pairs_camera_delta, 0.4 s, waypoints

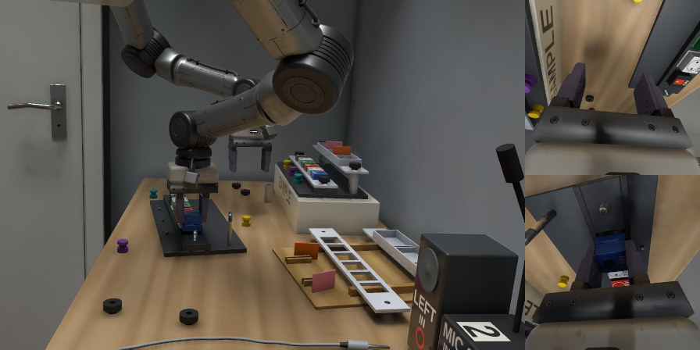R -143 80 1019, -6 98 21, -96 1 -29, 34. L -32 -23 1224, -5 98 21, -96 1 -27, 69. Camera 362, 6 -98 -21

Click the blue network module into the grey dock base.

R: position x=+0 y=+4 z=-1 rotation rx=+0.0 ry=+0.1 rz=+0.0 grip=-34 | L: position x=+0 y=+0 z=+0
